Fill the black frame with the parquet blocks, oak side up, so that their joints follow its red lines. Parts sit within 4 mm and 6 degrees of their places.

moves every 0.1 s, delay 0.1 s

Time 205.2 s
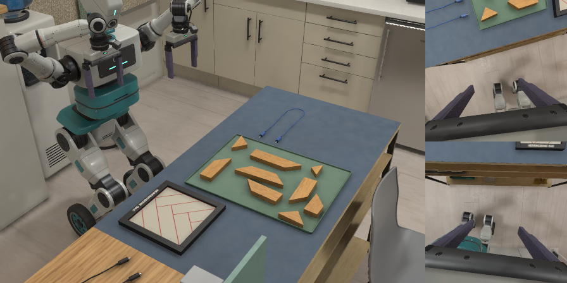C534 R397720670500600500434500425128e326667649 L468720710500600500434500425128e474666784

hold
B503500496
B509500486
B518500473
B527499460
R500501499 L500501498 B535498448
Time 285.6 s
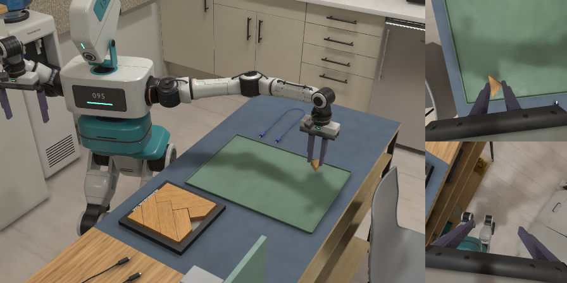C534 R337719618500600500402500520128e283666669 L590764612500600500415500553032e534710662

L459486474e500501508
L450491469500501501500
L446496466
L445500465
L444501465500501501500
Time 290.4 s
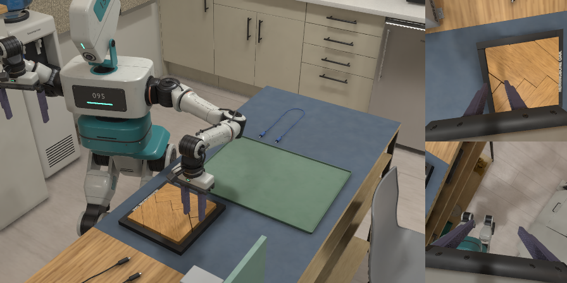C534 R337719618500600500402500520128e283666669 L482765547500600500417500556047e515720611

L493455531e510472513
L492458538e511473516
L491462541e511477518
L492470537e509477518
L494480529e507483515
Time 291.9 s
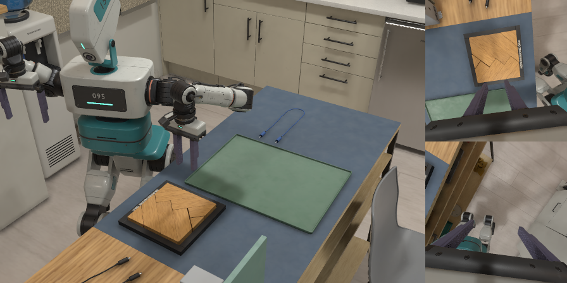C534 R337719618500600500402500520128e283667669 L476738572500600500417500556047e522704622

hold
hold
hold
hold
hold
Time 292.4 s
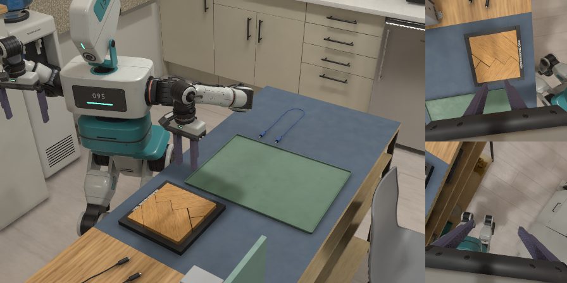C534 R337719618500600500402500520128e283667669 L476738572500600500417500556047e522704622

done
